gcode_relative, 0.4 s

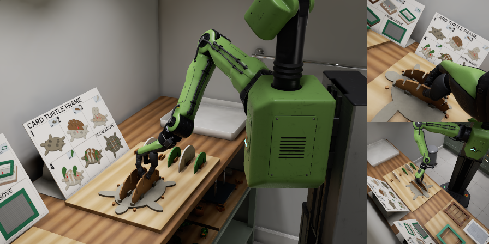R 417 -367 92, 9 13 -99, 91 -40 4, 1, tips 15 39 124, 24 55 125, 6 54 125, -10 43 56. Base. Camera 272 973 872, 1 -92 -40, -100 -1 0

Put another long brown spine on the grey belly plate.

G91 G1 X-0.3 Y-1.2 Z1.4 A-0.1 B-0.1 C0.1 S0.0
